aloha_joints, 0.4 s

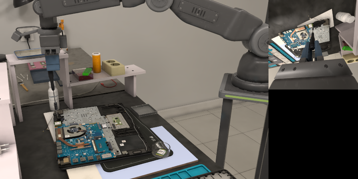R joints -22 64 36 0 80 168, 594 185 219, 0 0 -100, 55 -84 0, 13. Camera 42 901 477, 34 -87 -36, -93 -36 0
[-0.378, 1.111, 0.624, 0.004, 1.403, 2.940, 0.13]

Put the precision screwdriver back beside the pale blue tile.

[-0.378, 1.110, 0.605, 0.004, 1.423, 2.940, 0.07]
